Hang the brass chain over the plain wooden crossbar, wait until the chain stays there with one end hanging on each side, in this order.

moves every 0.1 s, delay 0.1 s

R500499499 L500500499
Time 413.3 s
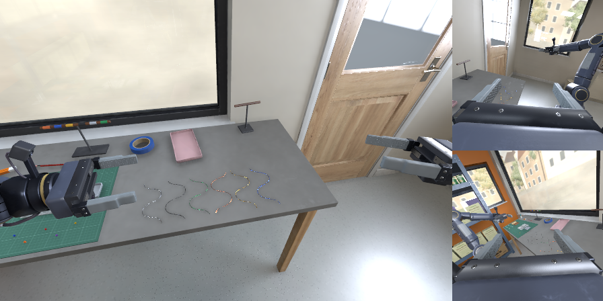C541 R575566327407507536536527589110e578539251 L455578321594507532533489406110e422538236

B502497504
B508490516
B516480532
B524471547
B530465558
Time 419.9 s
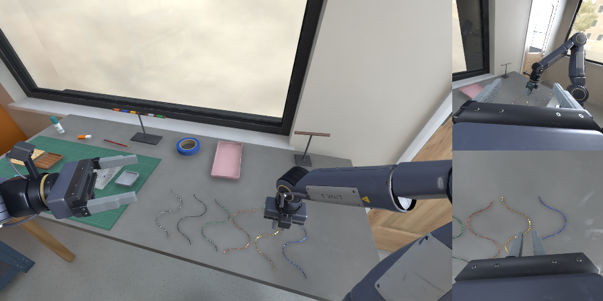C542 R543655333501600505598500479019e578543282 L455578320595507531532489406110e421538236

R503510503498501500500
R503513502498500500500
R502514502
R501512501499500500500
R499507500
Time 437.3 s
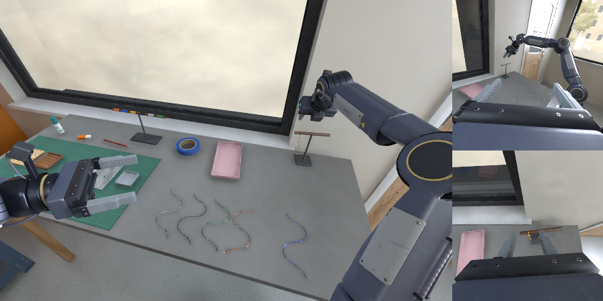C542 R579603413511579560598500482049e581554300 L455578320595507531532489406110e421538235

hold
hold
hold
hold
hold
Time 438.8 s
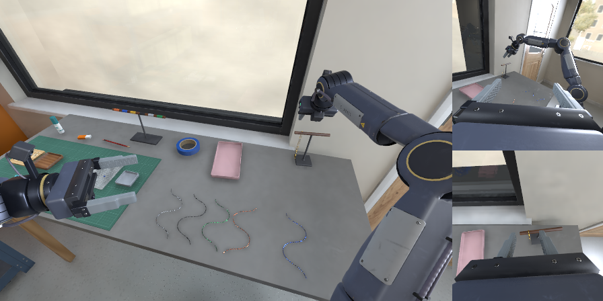C542 R579603413511579560598500482049e581554300 L455578320595507531532489406110e421538235

hold
hold
hold
hold
hold
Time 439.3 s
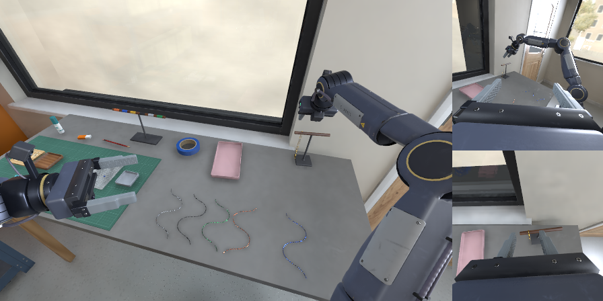C542 R579603413511579560598500482049e581554300 L455578320595507531532489406110e421538235

done
